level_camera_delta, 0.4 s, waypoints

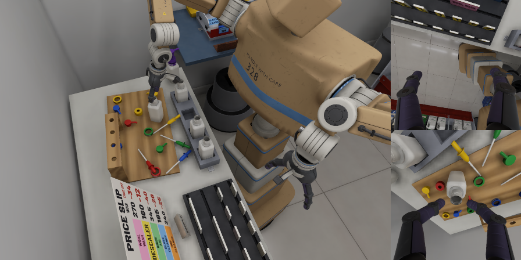R -165 855 761, -20 98 6, -25 0 -97, 41, tips 0 -29 146, 0 29 146. L 260 740 318, 0 100 0, -59 0 81, 126, tips 0 75 146, 0 -74 147. Base. Camera 1876, 0 83 56, 100 0 0

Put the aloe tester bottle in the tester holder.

R494532500500498501488t500506500i500494500 L499500500
